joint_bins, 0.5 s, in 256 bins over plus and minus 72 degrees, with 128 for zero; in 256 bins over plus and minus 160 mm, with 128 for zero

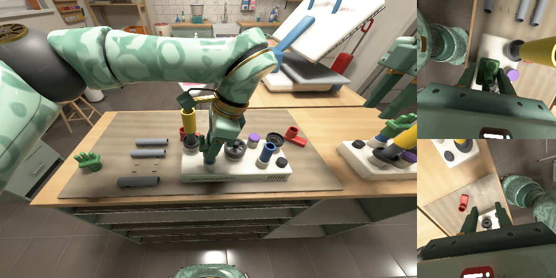R joints 151 66 -120 101 -116 138 -98, 413 -387 255, -8 1 -100, -98 19 8, 38. L joints 115 1 -92 93 -120 128 -45, 400 -15 149, 0 26 -97, 100 -1 0, 47. Torso joints 291. Base. Camera 165 -3 427, 69 -2 -72, -3 -100 0

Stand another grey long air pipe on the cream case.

128 128 128 128 128 128 128 89 137 128 131 123 134 132 122 109 128 128 128 128
